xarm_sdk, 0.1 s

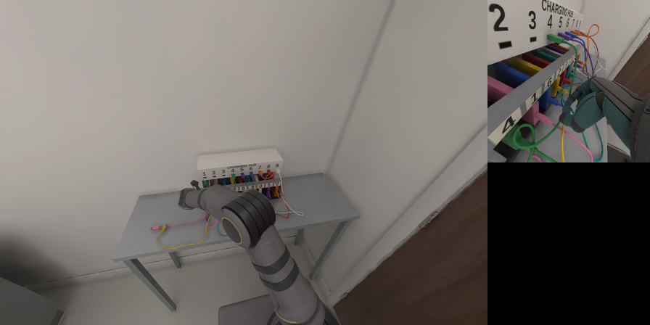R 537 139 952, 49 -2 -87, -3 -100 0, 0, tips 14 32 90, 16 43 92, 6 38 53. Base. Camera 25 141 1543, 79 -17 -59, -21 -98 0
arm.set_servo_cartesian([537.3, 138.5, 952.3, 179.9, -29.2, -1.5])
arm.set_gripper_position(0)
arm.move_thumb(14.4, 32.0, 90.3)
arm.move_index(16.0, 42.8, 91.5)
arm.move_middle(5.7, 37.6, 52.6)
base.move(0.0, 0.0, 0.0)

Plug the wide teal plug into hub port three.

arm.set_servo_cartesian([536.9, 138.8, 953.0, 179.8, -29.2, -1.6])
arm.set_gripper_position(6)
arm.move_thumb(16.0, 40.7, 86.0)
arm.move_index(18.0, 34.6, 86.2)
arm.move_middle(5.7, 37.7, 52.5)
base.move(0.1, 0.0, 0.0)
